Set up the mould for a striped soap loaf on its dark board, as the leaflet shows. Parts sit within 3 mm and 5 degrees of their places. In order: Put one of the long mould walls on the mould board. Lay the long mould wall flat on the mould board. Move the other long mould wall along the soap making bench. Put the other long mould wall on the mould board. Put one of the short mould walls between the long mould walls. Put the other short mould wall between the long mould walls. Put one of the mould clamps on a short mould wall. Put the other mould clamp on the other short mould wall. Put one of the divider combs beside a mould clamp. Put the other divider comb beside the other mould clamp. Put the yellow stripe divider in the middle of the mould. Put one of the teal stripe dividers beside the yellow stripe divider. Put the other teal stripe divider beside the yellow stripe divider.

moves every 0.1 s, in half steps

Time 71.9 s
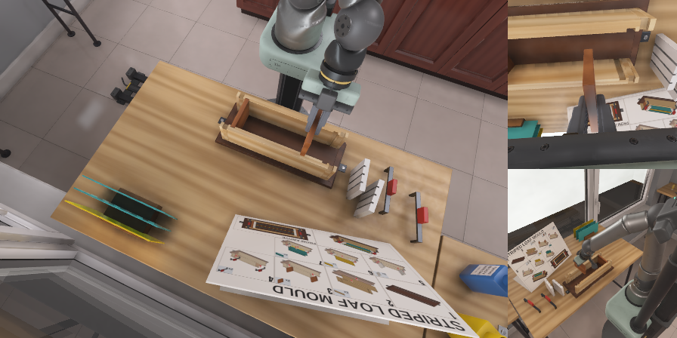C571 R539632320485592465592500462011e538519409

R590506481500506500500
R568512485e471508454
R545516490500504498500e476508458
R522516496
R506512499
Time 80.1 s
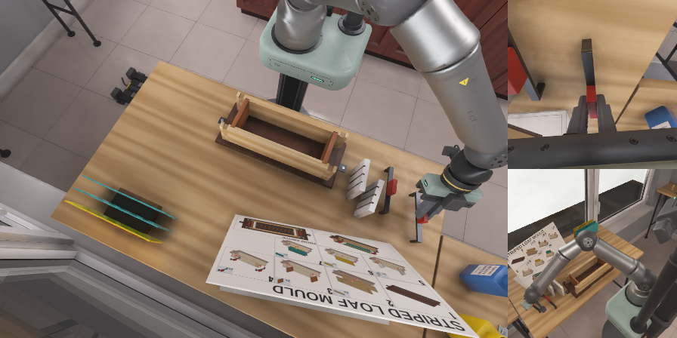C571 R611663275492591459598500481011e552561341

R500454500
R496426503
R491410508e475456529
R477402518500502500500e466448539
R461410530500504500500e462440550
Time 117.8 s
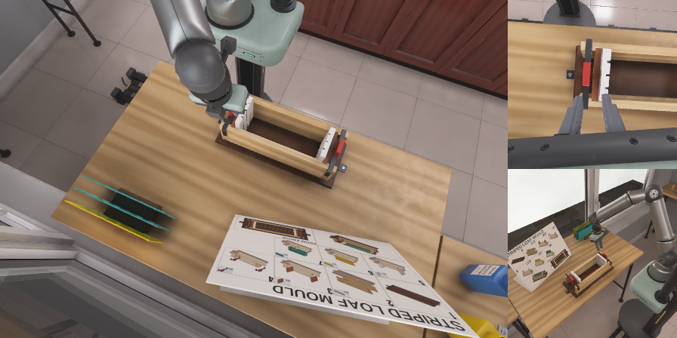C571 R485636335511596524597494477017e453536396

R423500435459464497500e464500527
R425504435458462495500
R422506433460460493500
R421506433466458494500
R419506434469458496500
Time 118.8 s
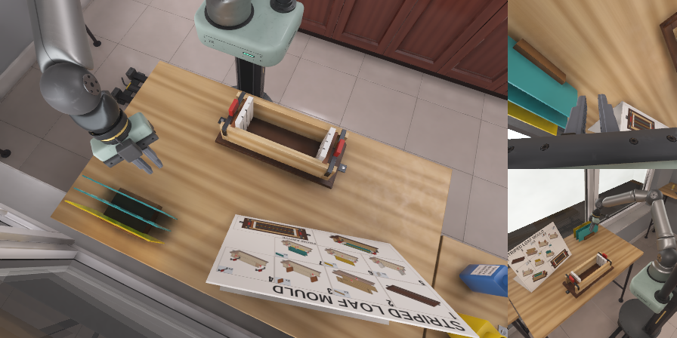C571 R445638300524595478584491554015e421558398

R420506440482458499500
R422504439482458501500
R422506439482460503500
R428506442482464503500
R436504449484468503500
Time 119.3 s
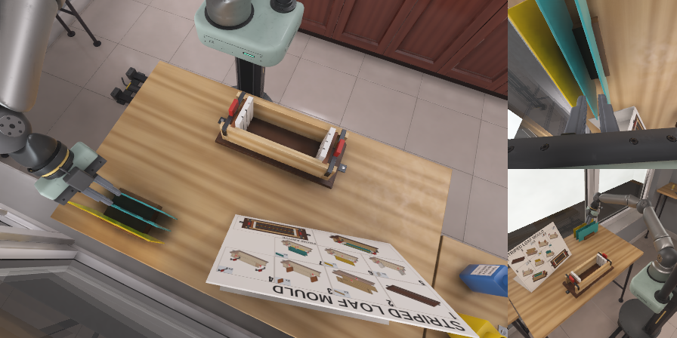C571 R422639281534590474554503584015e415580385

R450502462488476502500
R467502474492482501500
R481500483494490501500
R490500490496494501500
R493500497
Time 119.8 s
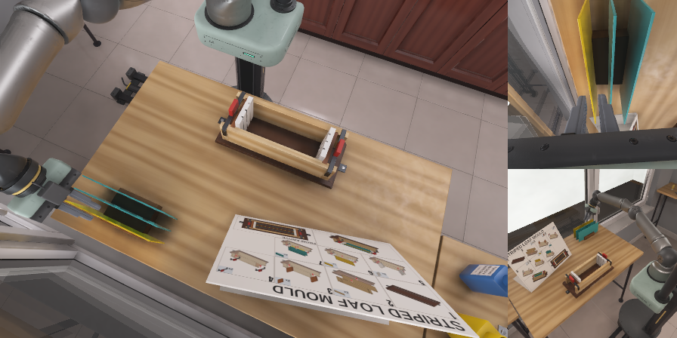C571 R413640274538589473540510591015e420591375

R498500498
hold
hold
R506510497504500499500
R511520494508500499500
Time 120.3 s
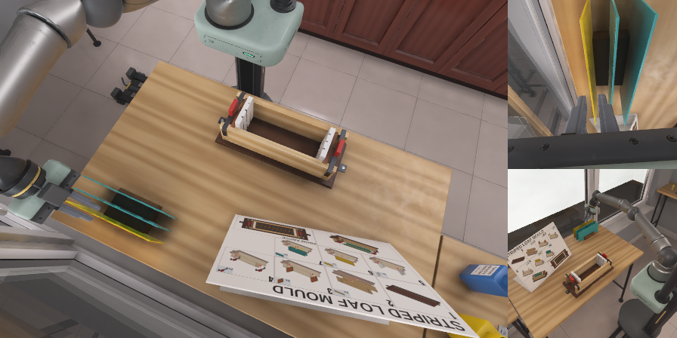C571 R413641274538589474540509591015e422592374

R517534491510500498500
R519540490508502497500
R517538491
R511528492
R509516496
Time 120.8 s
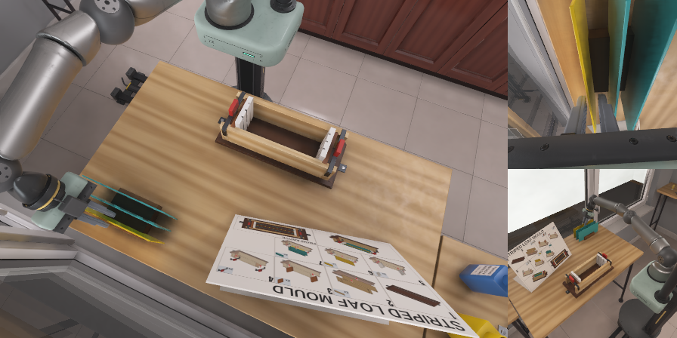C571 R418650271540589479541504591015e426598369

R506512497
hold
hold
hold
R502500500500500500485
hold
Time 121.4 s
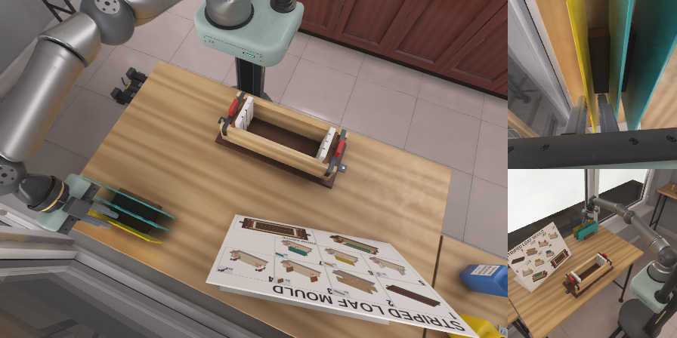C571 R418651271539589478541504591004e426599369

hold
hold
R500500502500500500500
hold
hold
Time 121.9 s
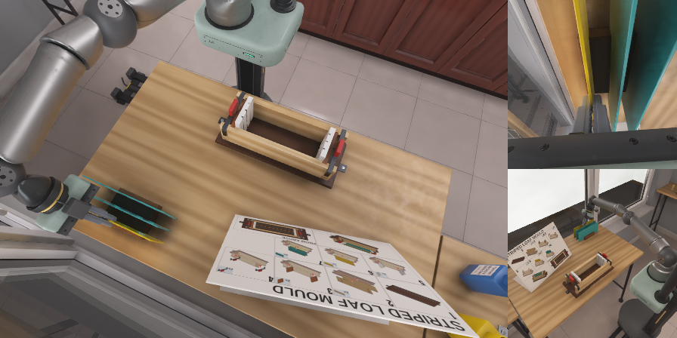C571 R418651271540589479540503591003e427599368

R501480504
R501458504
R503420506494500503500
R503408504491500504500
R512404508489500504500e475436543
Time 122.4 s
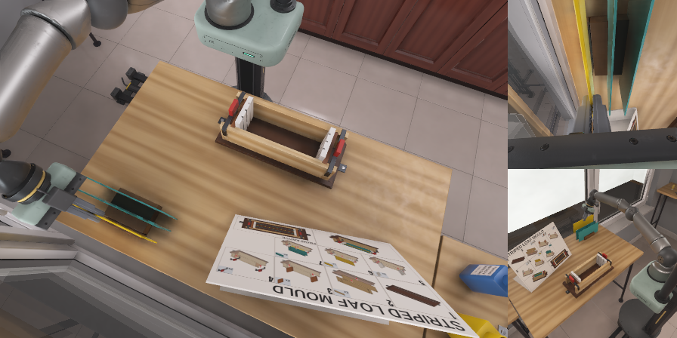C571 R419635272538589475541508591002e425590371

R525404512487500505500
R541414523489500504500
R559428532492500501500
R574450539
R583472544
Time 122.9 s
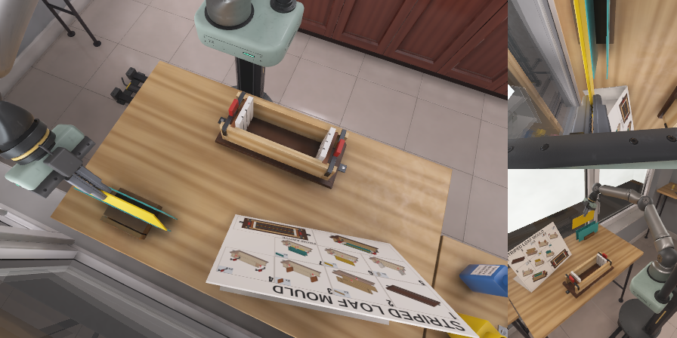C571 R434616280535588468541517590002e419570387

R588490549504500497500e495454548
R591496550506500497500
R590502548505498495500
R592502548
R591502550504500497500
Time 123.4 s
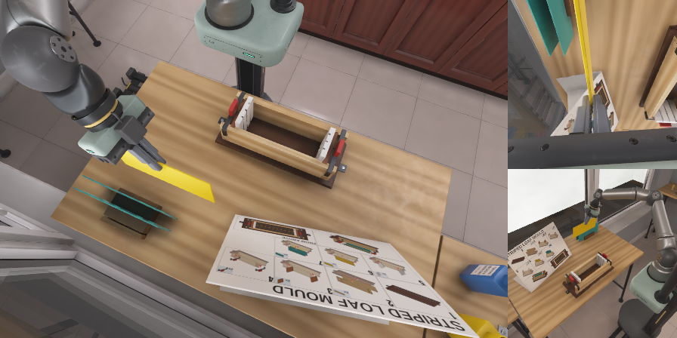C571 R459616294538588471541513591002e420558399

R591500550506500497500
R590500548506498497500e516468519
R590500548504498497500e517470517
R590500548503500495500
R592500548505500495500
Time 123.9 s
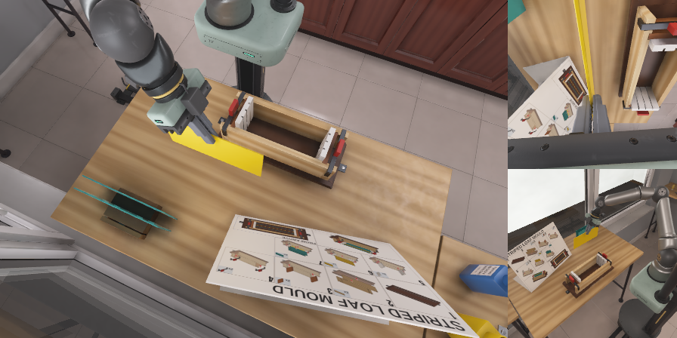C571 R483616308540588475541508591002e425548405

R590502548
R592500548504500497500
R590500548504500497500
R590502548506498497500
R588502547506498497500
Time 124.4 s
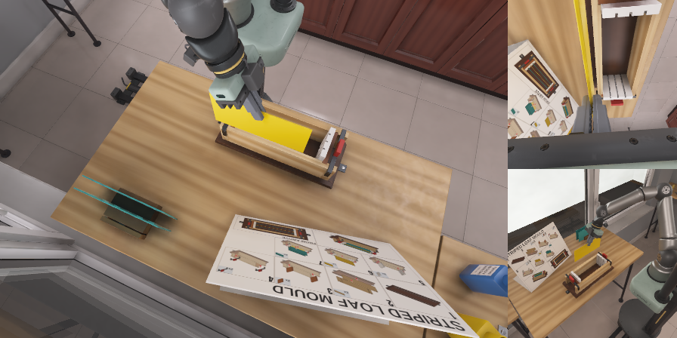C571 R508617323542588479541503591002e435539408

R584504546504500497500
R574508539502500498500
R561512533502500498500
R534516520
R514516510502500498500
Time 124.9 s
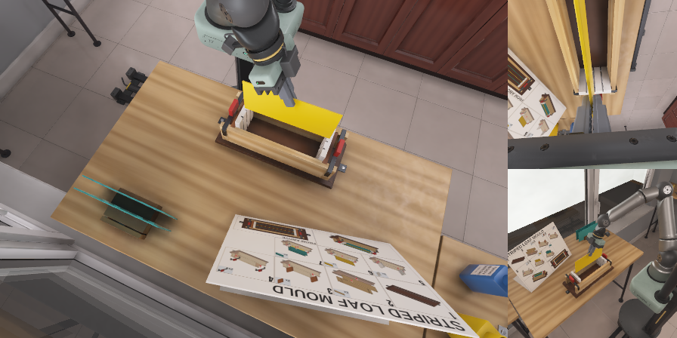C571 R524620332544588480541501591002e444534407

R502510502
R500504498
R500502500
R500502500
hold
hold
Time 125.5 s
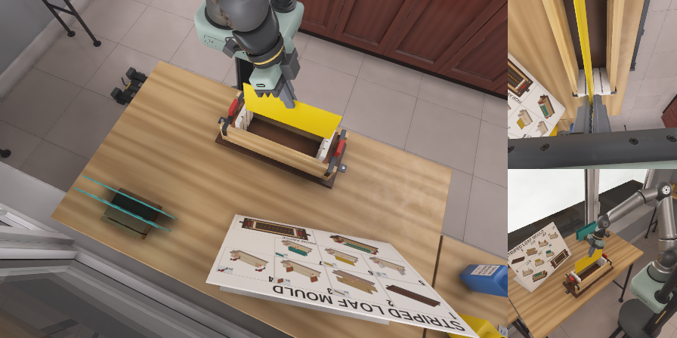C571 R524621332544588480541500591002e443535406

R500506500
R500512500500500502500e497506492
R498514500e497506492
R496512501
R498508502500500502500
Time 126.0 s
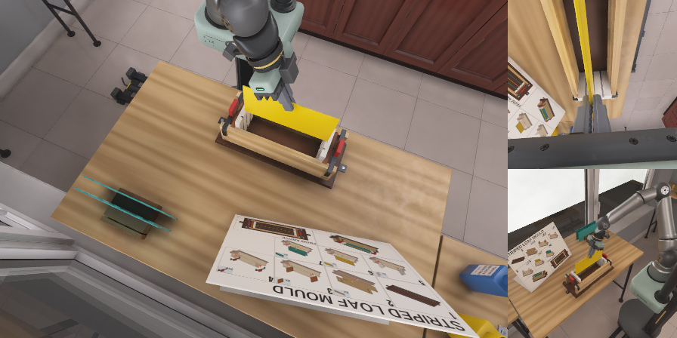C571 R523624332543588481541500591002e443536405

R500508502
R502508500501500504500
R504508497503500504500
R504508497503500504500
R502510500
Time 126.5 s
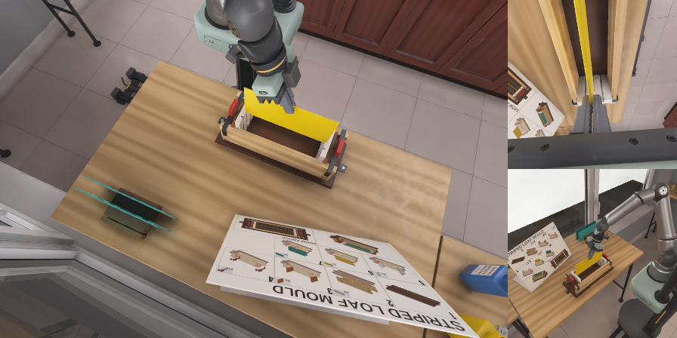C571 R524627331541590482541500591002e445536403

hold
hold
hold
R500516500
R500534500
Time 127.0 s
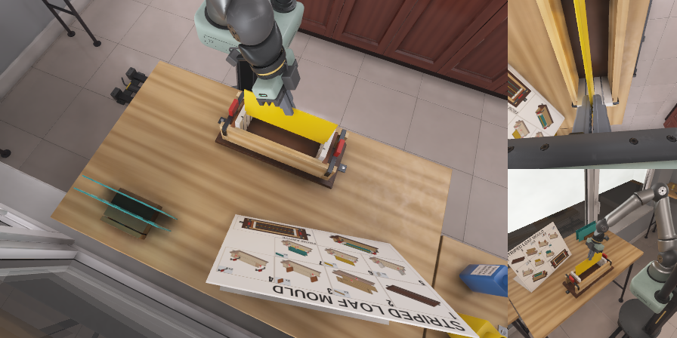C571 R524628331540590482541500591002e446536402

R500546500
R500550500
R500554500
R500554500
R500546500
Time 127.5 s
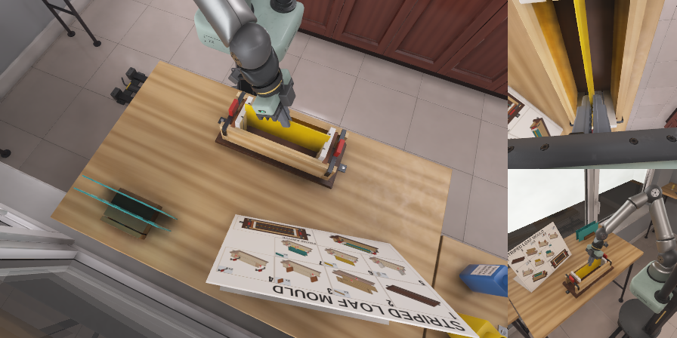C571 R524644331541590482541500591002e447540395

R500536500
R500524500
R500514500
R500506500
hold
hold
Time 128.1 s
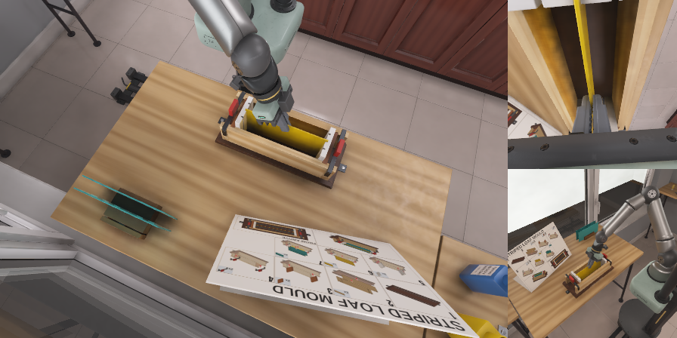C571 R524648331541589482541500591002e448541392

R498504500500500500513
hold
hold
hold
hold
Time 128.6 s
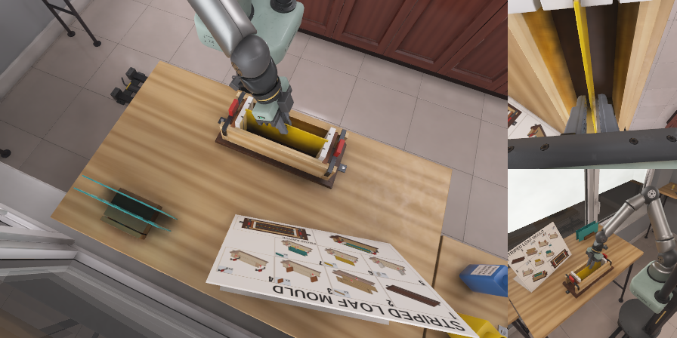C571 R524649331541589482541500591015e448541392

hold
R500480500
R498458498
R480440493498500502500
R461436485497500505500
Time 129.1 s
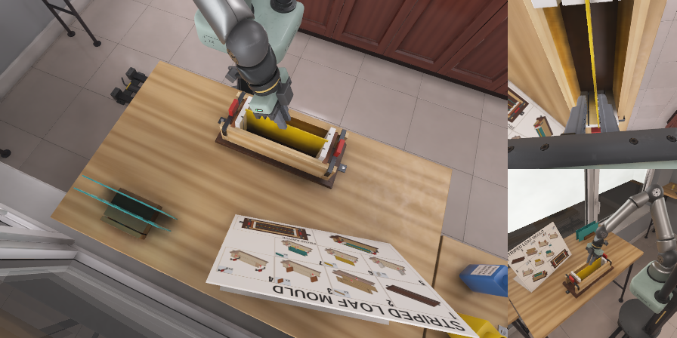C571 R521639330540590481541502591015e446539397

R434452474497502505500
R414476465495502505500
R403494461493502505500
R401502461493502507500
R401506461495502507500
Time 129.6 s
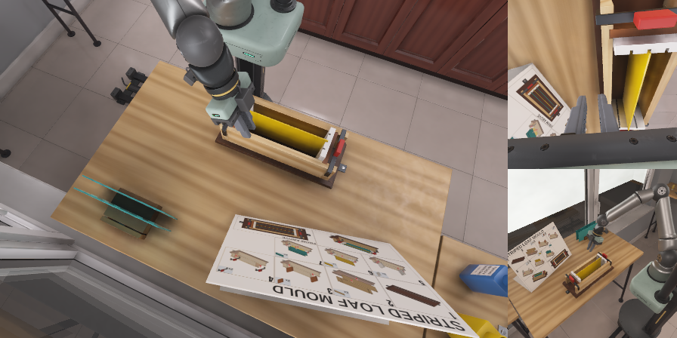C571 R497634320534591475542509590015e437540404

R404508463497500505500e454530504
R404508463496500503500e450536503
R404508463
R406508463
R406506463
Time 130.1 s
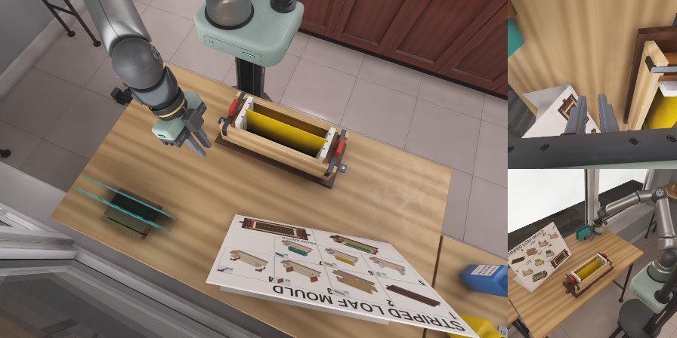C571 R471636309533591473542511590015e424550404

R404506463502500500500
R404508465
R406508465504500497500
R408506464504500497500
R406508465503500495500
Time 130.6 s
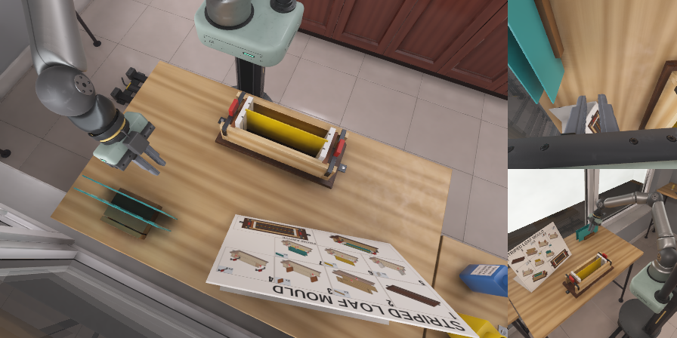C571 R447638299535591476542508590015e415562400

R408506464505498495500
R408506466505498495500
R417508467505498495500
R432506476504500497500
R452504480504500497500
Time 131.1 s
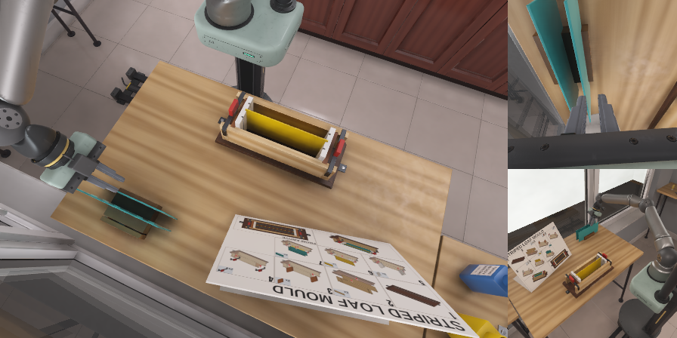C571 R423640290540590481541501591015e413577390

R470500489
R482502493
hold
R500500498
hold
hold
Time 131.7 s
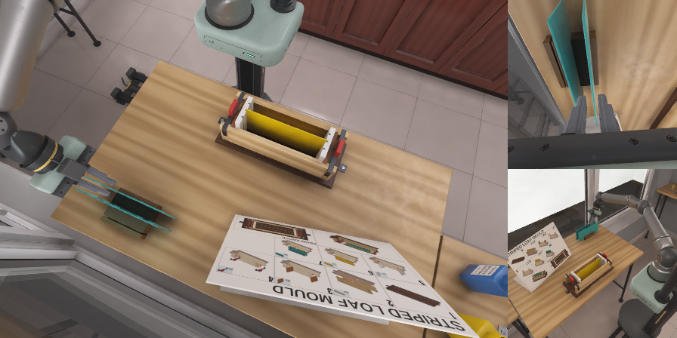C571 R420640288540590482541500591015e413580387

R508516497e495512497
R515534493
R517542491
R517538493
R513530495
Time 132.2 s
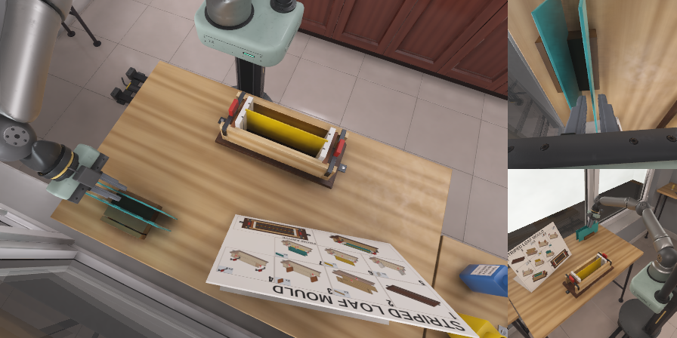C571 R424648287540590482540500591015e413584386

R508518497
R502506498
hold
R500500500500500500485
hold
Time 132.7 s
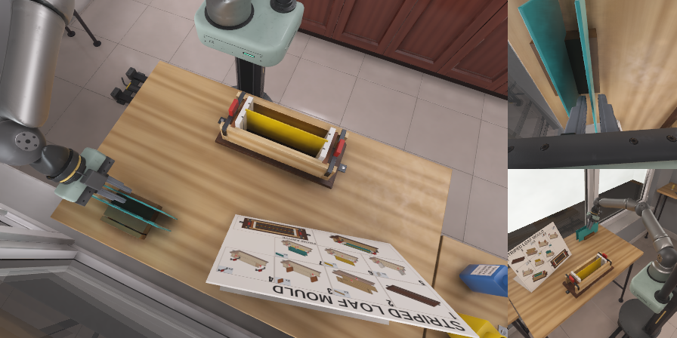C571 R424650286540590482541500591007e413585386

hold
hold
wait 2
R500478500
R502454500
R511430504
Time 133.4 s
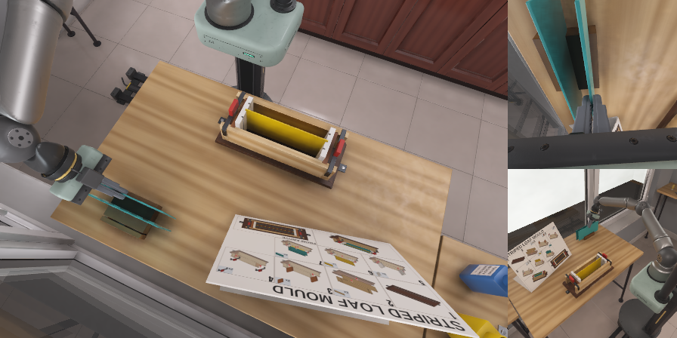C571 R425645286540590482541500591002e414583386

R524416510
R548420520
R573438529e505446536
R590458534500500498500e503448540
R596472537
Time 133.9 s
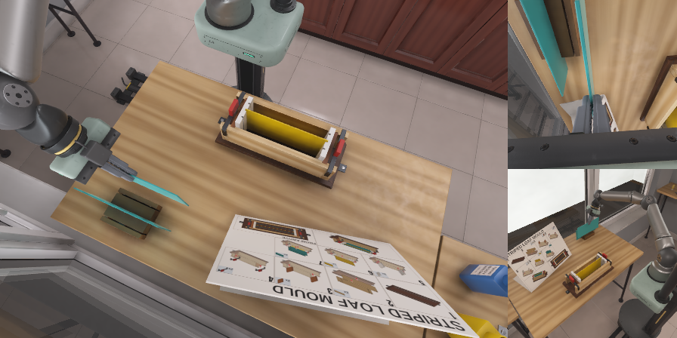C571 R440628292540590482541501591002e416568394

R599482539
R599486539
R599486539500500498500
R599484539
R597484539500498498500
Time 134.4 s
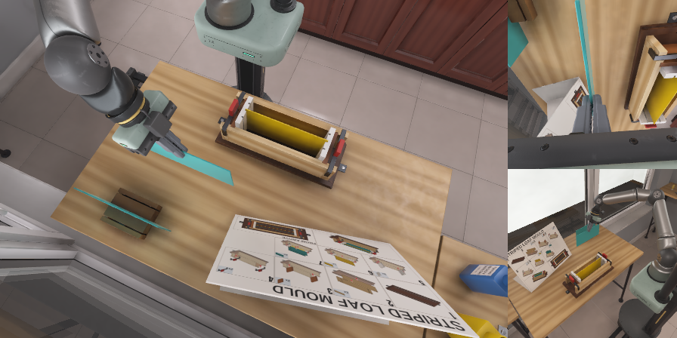C571 R467623304541589481541501591002e421554401

R599486539500498498500e523468514
R599486539
R599486539500500498500
R601486538
R598486537500500498500
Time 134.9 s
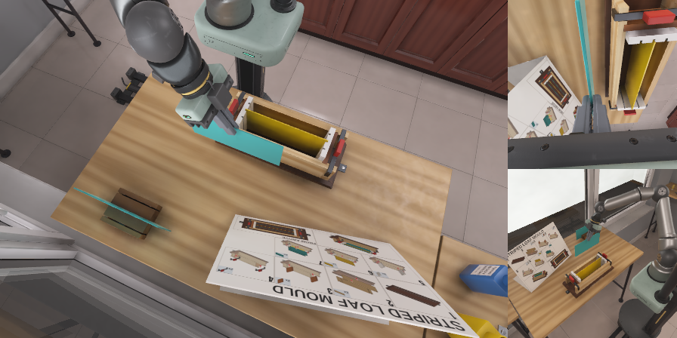C571 R494620315542589481541501591002e431544405

R596486537
R592488538
R585494533500500498500
R572500527
R546508518
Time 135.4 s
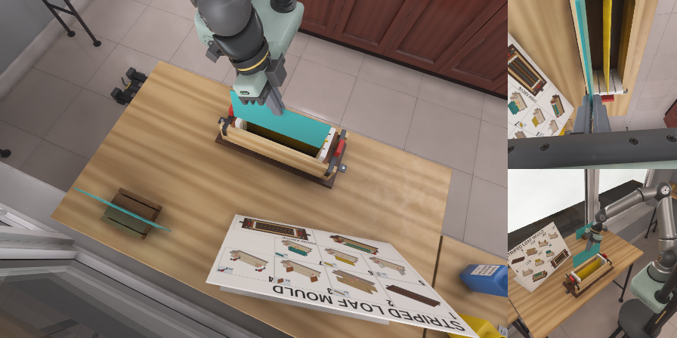C571 R516618325543588480541500591002e442536406

R524514510
R507512503
R500506500
hold
hold
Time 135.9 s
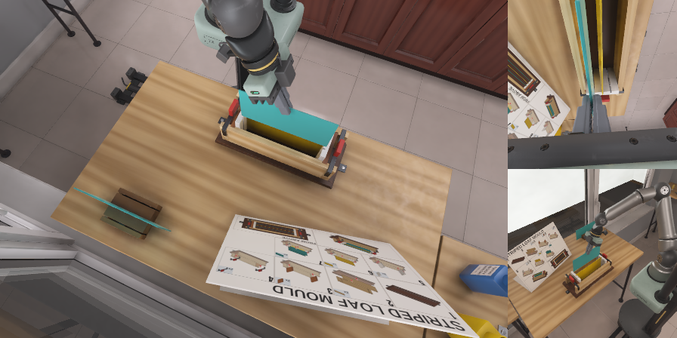C571 R521620327543588481541500591002e444536405

R500500500
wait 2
R502506500
R502512500
R500514500
R496510503
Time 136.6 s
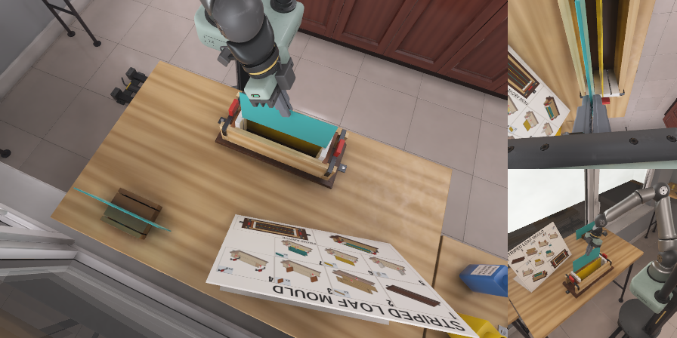C571 R521623327543588481541500591002e444536404

R496508501502500502500
R500508500
R504508499501500504500
R504508499501500504500
R502508498
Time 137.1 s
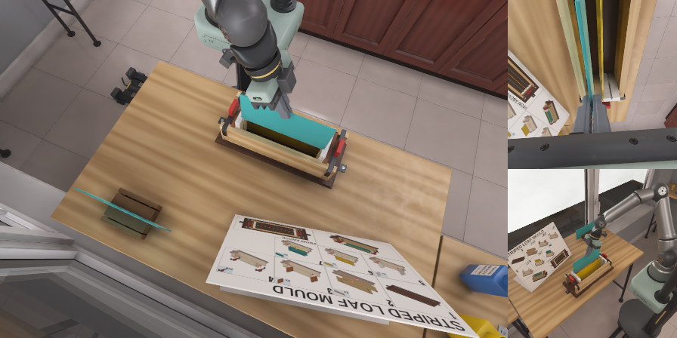C571 R521625327541590482541500591002e445536402

R502508498502500502500
R502506500
hold
hold
hold
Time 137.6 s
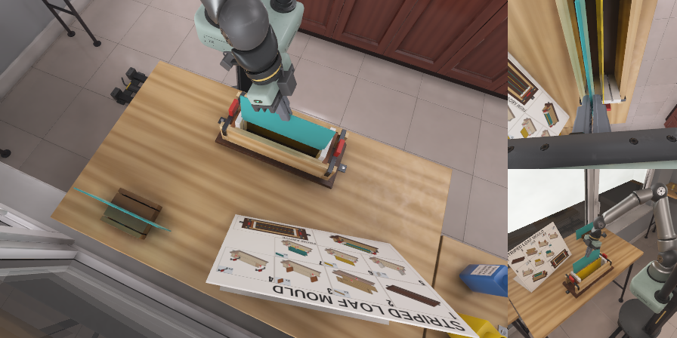C571 R521626326540590483541500591002e446536401

R500514500
R500532500
R500546500
R500552502
R500556502
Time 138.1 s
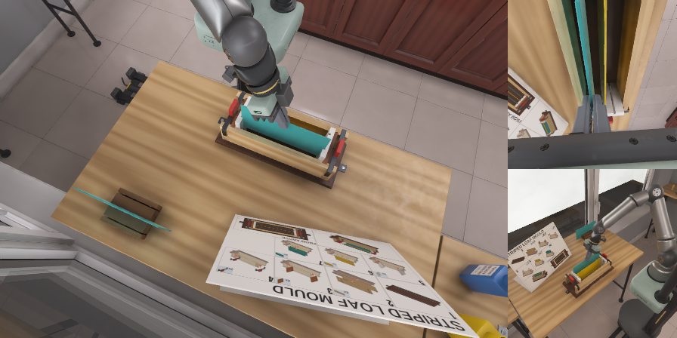C571 R521637326540590483541500591002e446539397

R500554500
R500546500
R500536500
R500524500
R500514500
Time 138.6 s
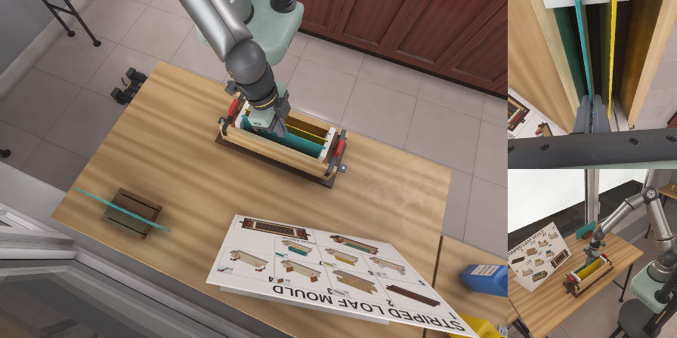C571 R522647326540590482541500591002e447542391

hold
hold
hold
R500502500500500500513
hold
hold
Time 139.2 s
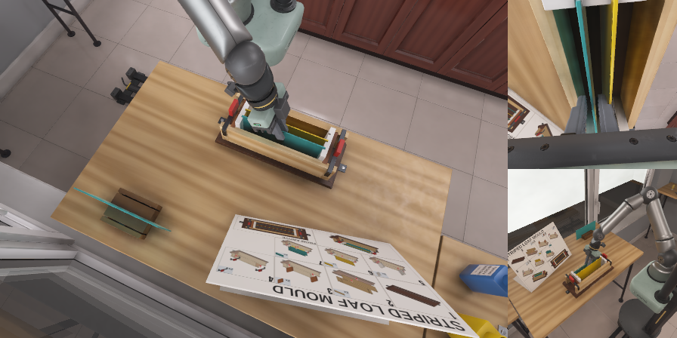C571 R522648326540590482541500591015e447543391

hold
hold
hold
R500480500
R496460499
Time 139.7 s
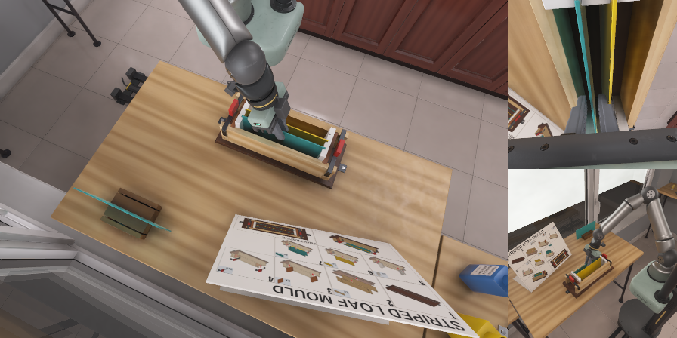C571 R522646326540590482541500591015e447542391

R474450491498500502500e479490530
R447452479497500505507
R423468468495502505500
R410486464493502505500
R405498461493502505500
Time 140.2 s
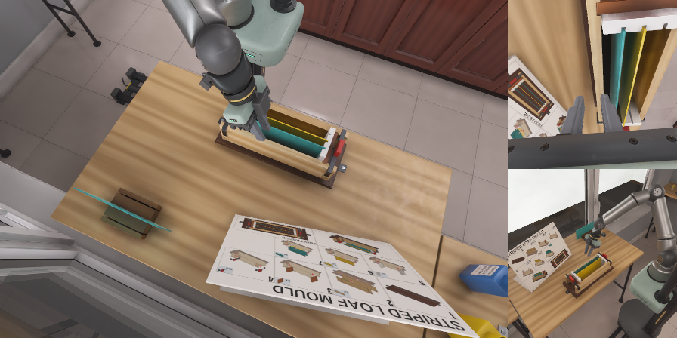C571 R506636320537590478542505591022e439541399

R405502461493502507500
R405506461495500505500
R404506463494500503500
R402506463496502503500
R408504462
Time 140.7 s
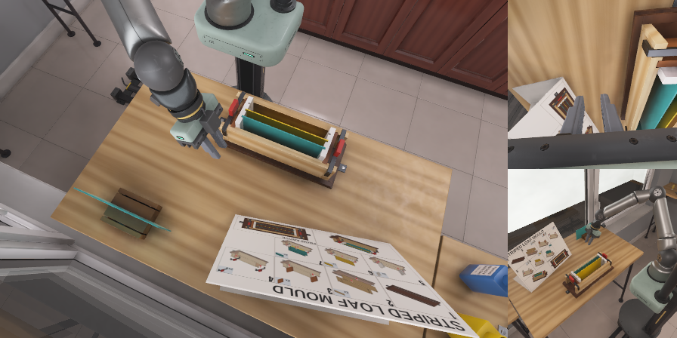C571 R482637310533591474542511590022e429548401

R408504462
R406506463
R406504463502500500500
R408504462502498498500e463554485
R408506464504498497500e466556482
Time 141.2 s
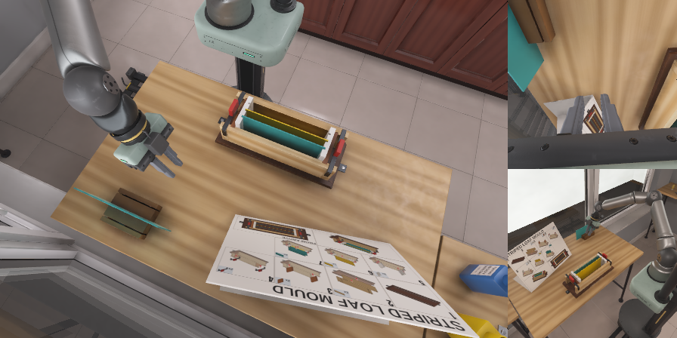C571 R454638297534591475542510590022e418560398

R406506465504500497500
R408506462503500495500
R408504464505498495500
R410504466505498495500
R418504466505498495500
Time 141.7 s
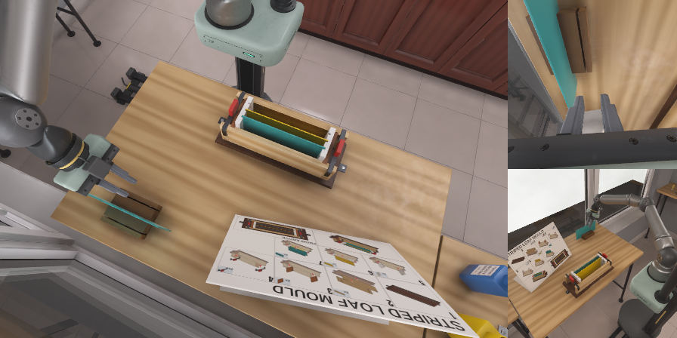C571 R429640287539590480540503591022e415576388

R434504474
R452502480502500498500
R470500489
R484502493502500500500
R493500497
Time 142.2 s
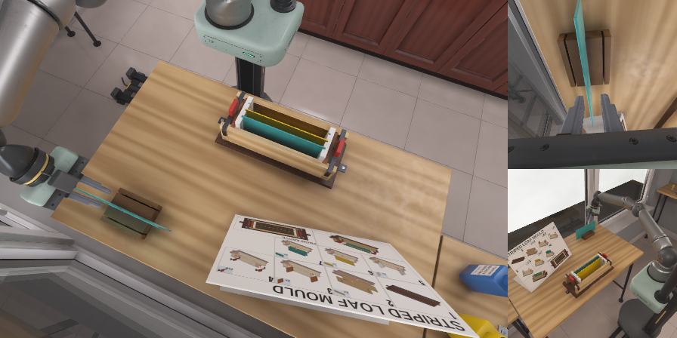C571 R417640282541589482540500592022e418586380

hold
hold
hold
R509518494
R517536491
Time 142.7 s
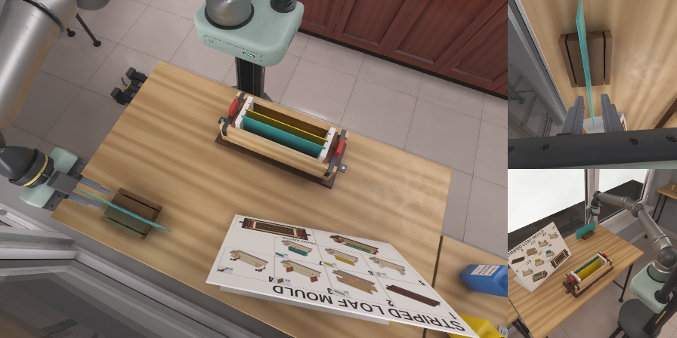C571 R417642282541590482540500592022e418586379

R520544488500502500500
R518542488
R513532492
R507518495
hold
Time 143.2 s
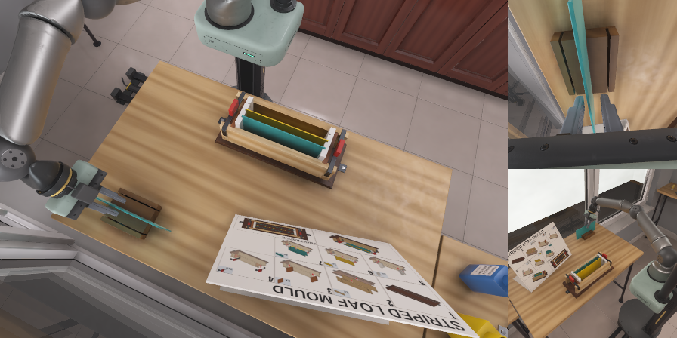C571 R422651279541590482541500591022e418590377

R502502500
R500502500500500500478
hold
hold
hold
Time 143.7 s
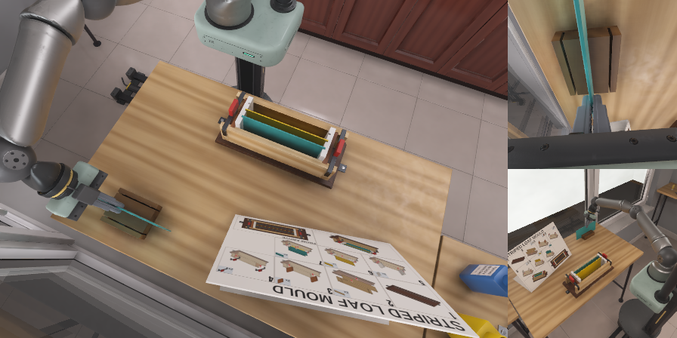C571 R422651279540590481541501591002e418590377

hold
hold
R501478504
R501454506
R503422506500500500500e507472505
R507406505
